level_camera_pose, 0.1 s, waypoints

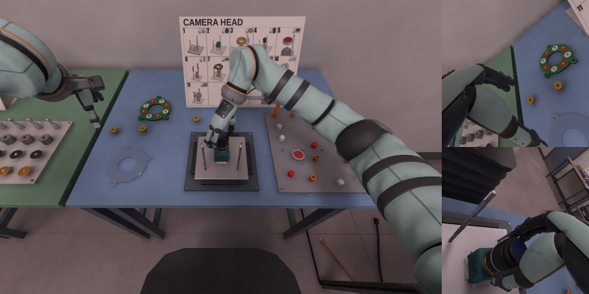R 4 410 315, 0 100 -1, -70 0 -71, 51, tips 12 7 104, 20 71 106, 6 72 105. L -285 303 315, 0 100 0, 35 0 -94, 81, tips 13 10 103, 18 -89 104, 3 -90 105. Base. Head 0 48. Camera 509, 0 82 58, 100 0 0
R501602329500600499430500429051t500500500i500500500m500500500 L429576329500600500535500406081t500500500i500500500m500500500 B500500500 E500500

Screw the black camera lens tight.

R501602329500600500488500401051i500501500 L428576329500600500534500406081 E498495
